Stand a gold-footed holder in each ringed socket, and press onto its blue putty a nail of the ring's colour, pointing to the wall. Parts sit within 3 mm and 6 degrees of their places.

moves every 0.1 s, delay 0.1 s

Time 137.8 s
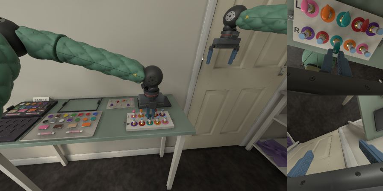C531 R607538404500600500400500507110e663504292 L509593353500600500599500515013e388502344

L500506500
L499506500
L499502499500500500510
L499500499500500500508
hold
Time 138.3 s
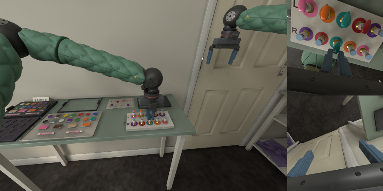C531 R608538404500600500400500507110e663504292 L509596353500600500599500516013e388504344

hold
hold
L499495499
L499492500
L499492505
L498495510
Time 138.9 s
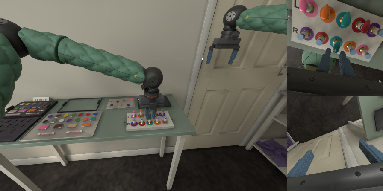C531 R608538404500600500400500507110e663504292 L509594354500600500599500516021e388503344

L498497508
hold
hold
hold
hold
L499499499500500499478
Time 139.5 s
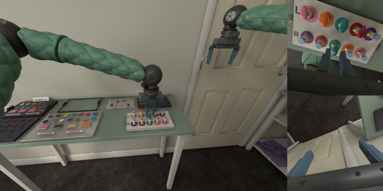C531 R608538404500600500400500507110e663504292 L509593357500600500599500516021e388503344

hold
hold
hold
hold
L499501499
L499504499
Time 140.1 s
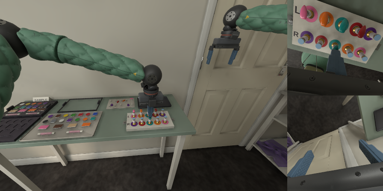C531 R608538404500600500400500507110e663504292 L509593357500600500599500516000e387504344

L499506499
L499505499
hold
hold
L497496501500500500526
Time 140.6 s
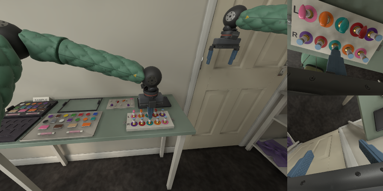C530 R608538404500600500400500507110e664504293 L509595357501600500599499516000e388505345

L492489504
L480488513e485501493
L467491523500499500500
L455495531
L451498535500498500500
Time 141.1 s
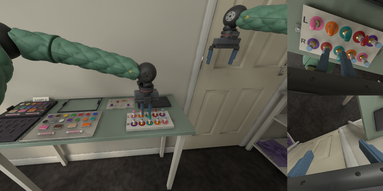C531 R607538404500600500400500507110e663504292 L501592362500600500599500516026e380505341

L448499537500498500500e466514485
L449499537500497501500
L450498536501497500500
L449499536501497500500
L448499537
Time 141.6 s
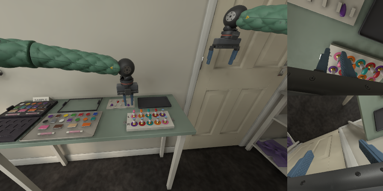C531 R608538404500600500400500507110e664504292 L476591381501600500598500521026e362511332

L448499537500498501500e481513490
L452499535e486510492
L457501531e489509494
L470512521501499500500
L484521511
